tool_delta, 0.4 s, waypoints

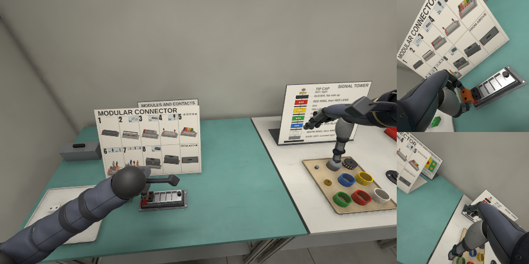R 326 318 310, 0 100 0, -10 0 99, 96, tips 15 -12 123, 21 106 124, 4 106 125, -13 107 122, -28 104 102. L -185 547 290, -14 99 -9, 15 -7 -99, 17, tips 14 -25 124, 15 -70 125, 6 -45 63, -10 -42 56, -22 -41 51. Base. Head -6 43. Camera 655, 0 68 73, 100 0 0

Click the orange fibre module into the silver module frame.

R500500500500500500500 L533493508499498507485t503478493i504524493m500500500r500500500l501500501 B500500500
